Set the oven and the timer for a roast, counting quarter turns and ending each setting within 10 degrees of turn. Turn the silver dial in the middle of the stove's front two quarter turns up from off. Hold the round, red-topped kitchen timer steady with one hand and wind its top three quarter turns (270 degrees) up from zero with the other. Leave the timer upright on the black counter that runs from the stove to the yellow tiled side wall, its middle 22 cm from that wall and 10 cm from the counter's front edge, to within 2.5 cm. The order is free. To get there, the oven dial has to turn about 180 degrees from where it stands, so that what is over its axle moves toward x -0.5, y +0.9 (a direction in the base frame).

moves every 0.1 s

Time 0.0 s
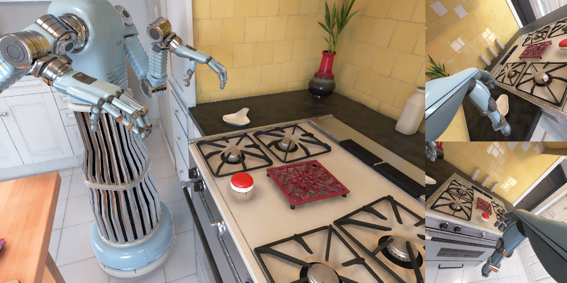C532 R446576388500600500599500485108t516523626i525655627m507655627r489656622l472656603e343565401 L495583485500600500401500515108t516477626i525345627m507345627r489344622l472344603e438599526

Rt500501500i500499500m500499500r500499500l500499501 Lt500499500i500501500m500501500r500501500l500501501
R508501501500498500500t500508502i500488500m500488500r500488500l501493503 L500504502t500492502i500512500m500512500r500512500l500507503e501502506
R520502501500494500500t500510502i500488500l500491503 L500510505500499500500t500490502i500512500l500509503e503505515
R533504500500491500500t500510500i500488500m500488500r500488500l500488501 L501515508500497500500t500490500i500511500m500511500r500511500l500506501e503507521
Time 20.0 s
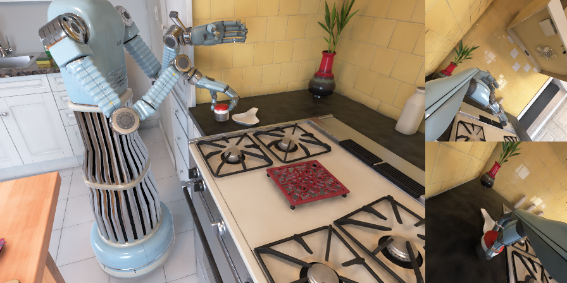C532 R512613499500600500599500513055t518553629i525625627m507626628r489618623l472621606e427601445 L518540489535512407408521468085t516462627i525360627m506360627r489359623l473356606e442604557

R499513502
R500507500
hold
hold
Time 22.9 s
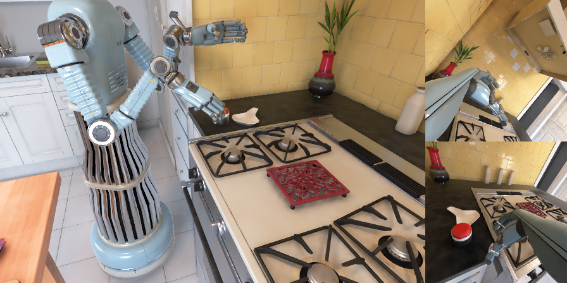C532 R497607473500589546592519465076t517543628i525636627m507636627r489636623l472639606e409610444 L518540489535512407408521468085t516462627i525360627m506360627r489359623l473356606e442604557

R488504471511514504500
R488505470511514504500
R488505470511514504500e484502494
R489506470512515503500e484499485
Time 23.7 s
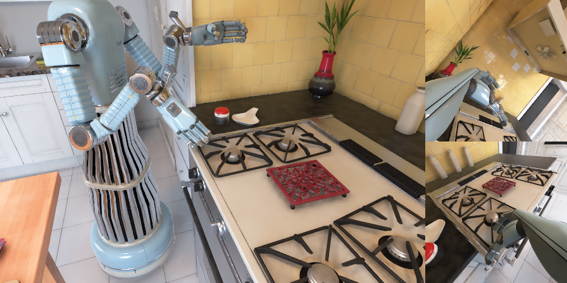C532 R488610447518568572567545441076t517543628i525636627m507635627r489636623l472639606e396612441 L518540489535512407408521468085t516462627i525360627m506360627r489359623l473356606e442604557

R491507469512514504500
R491508469511514503500
R492508469511514503500e493499494
R493508469511514504500e492496486
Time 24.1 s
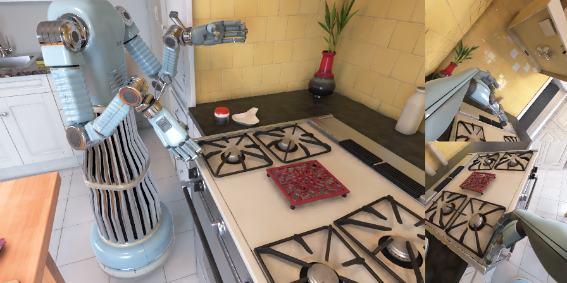C532 R485613434530555578551560438076t517543628i525636627m507636627r489636623l472639606e394612441 L518540489535512407408521468085t516462627i525360627m506360627r489359623l473356606e442604557

R493508468511514504500e495496488
R494509468512514504500
R495509469512514504500
R496509470511515504500
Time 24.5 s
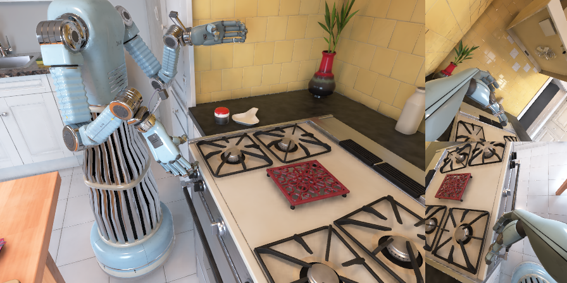C532 R483616421542543579536572441076t517543628i525636627m507635627r489636623l472639606e393611437 L518540489535512407408521468085t516462627i525360627m506360627r489359623l473356606e442604557

R496510470511515504500
R497510470511514503500
R498510469511514503500
R498511470511514504500
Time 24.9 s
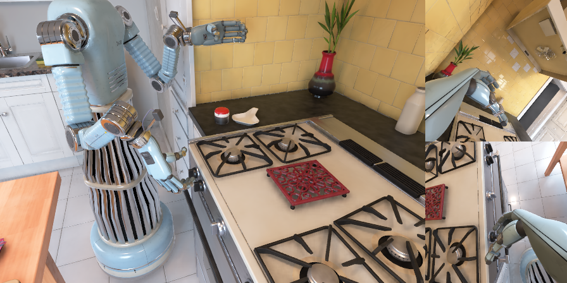C532 R482621406559530574519585450076t517543628i525636627m507636627r489636623l472639606e396610435 L518540489535512407408521468085t516462627i525360627m506360627r489359623l473356606e442604557

R499512471511514504500
R500513471511515504500
R502513471511515504500
R503514472511514504500
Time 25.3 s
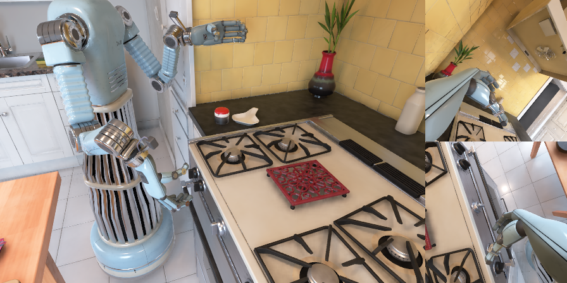C532 R482626392573521565504593465076t517543628i525636627m507636627r489636623l472639606e401607431 L518540489535512407408521468085t516462627i525360627m506360627r489359623l473356606e442604557

R504515472511514504500
R505516472511515504500
R506518474511515504500
R507520476511514504500
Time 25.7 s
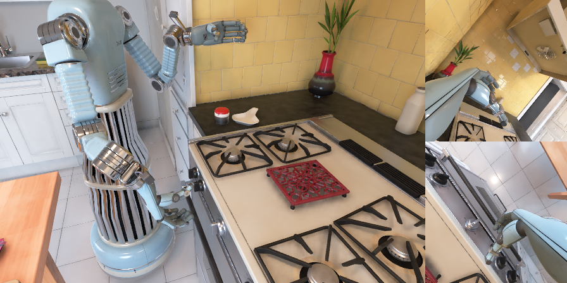C532 R485633379585515551493598483076t517543628i525636627m507636627r489636623l472639606e407603425 L518540489535512407408521468085t516462627i525360627m506360627r489359623l473356606e442604557

R509520478510513504500
R509520481509512503500
R509519484507511503500
R509519487506509503500
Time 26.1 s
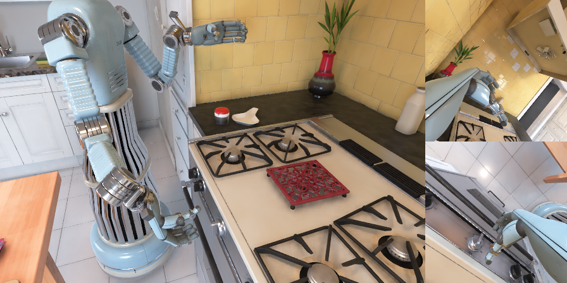C532 R489641371591512539488599498076t517543628i525636627m507636627r489636623l472639606e414596419 L518540488535512407408521468085t516462627i525360627m506360627r489359623l473356606e442604557

R507515492505507502500
hold
R500500499
hold
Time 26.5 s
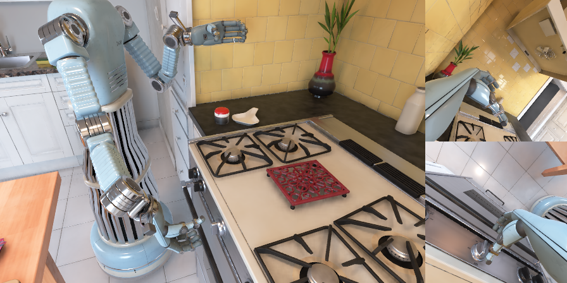C532 R491646367594511533486599505076t517543628i525636627m507636627r489636623l472639606e416594417 L518540489535512407408521468085t516462627i525360627m506360627r489359623l473356606e442604557

hold
R508499502t499511500i500489500m500489500r500489500l500489500
R515498505t499505501i499496501m500498500r500494500l500493500
R517498505t500503500i500496500m500497500r500497500l500498499
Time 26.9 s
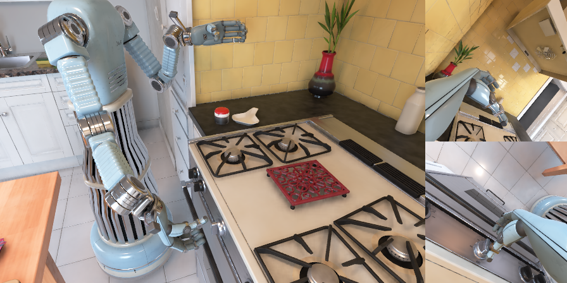C532 R495645368594512533486599505063t516550628i525629627m507629627r489629623l472631607e418592417 L518540488535512407408521468085t516462627i525360627m506360627r489359623l473356606e442604557

R515499505t500503500i500497500m500499500r500496500l500497500
R512499504t500512500i500490500m500494500
R510499504t500504500i500496500
Rt500504500i500496500
